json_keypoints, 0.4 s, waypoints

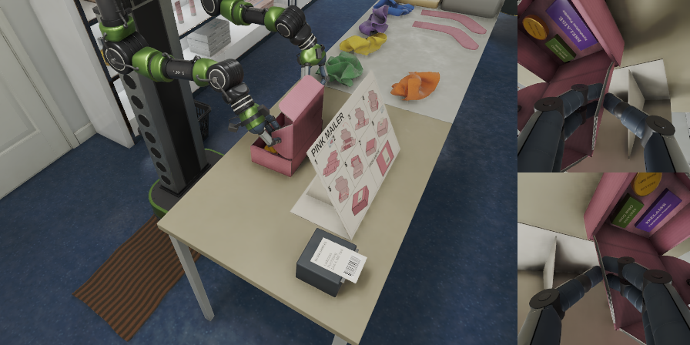R 542 -152 926, 38 45 -81, -59 79 16, 0, tips 0 -8 143, 12 5 145, -12 7 146. L 540 110 927, 39 -45 -81, 57 80 -17, 0, tips 0 6 144, 12 -7 146, -12 -8 146. Base. Camera 935 -807 1597, -40 56 -73, 84 54 -5
{"right": {"points": [496.6, -205.6, 1023.7, 547.8, -159.6, 924.8, 536.0, -143.8, 928.1], "thumb": [0.0, -7.6, 143.3], "index": [11.5, 4.7, 144.8], "middle": [-11.5, 6.8, 146.0]}, "left": {"points": [493.9, 163.7, 1023.9, 545.9, 118.0, 925.3, 534.4, 102.0, 928.7], "thumb": [0.0, 5.8, 143.9], "index": [11.5, -6.7, 145.6], "middle": [-11.5, -8.2, 146.3]}, "base": [0.0, 0.0, 0.000]}

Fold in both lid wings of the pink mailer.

{"right": {"points": [476.5, -175.0, 1021.7, 539.2, -142.3, 924.2, 533.4, -123.7, 928.8], "thumb": [0.0, 18.6, 127.0], "index": [11.5, -17.1, 131.8], "middle": [-11.5, -17.3, 133.0]}, "left": {"points": [474.5, 132.6, 1021.8, 537.6, 100.5, 924.4, 532.1, 81.9, 929.0], "thumb": [0.0, -22.0, 126.0], "index": [11.5, 17.8, 131.4], "middle": [-11.5, 16.2, 132.8]}}
